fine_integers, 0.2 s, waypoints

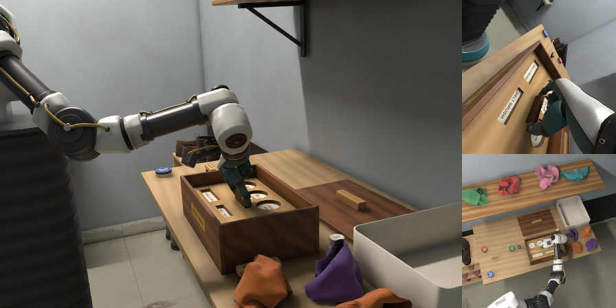R 525 -410 92, 33 0 -94, 1 100 0, 43, tips 16 8 125, 16 86 126, 6 45 63, -10 43 56, -22 42 51. Base. Camera 179 -1340 476, 32 91 -27, 94 -35 -6
52508,-40977,9218,164,28049,-43,4262,1552,792,12454,1564,8643,12554,633,4464,6298,-998,4339,5576,-2178,4160,5099,0,0,0

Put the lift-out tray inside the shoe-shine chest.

52460,-40959,9176,122,28047,-49,4341,1552,552,12458,1554,8862,12552,633,4467,6353,-1010,4367,5556,-2141,4158,5099,-4,0,-1
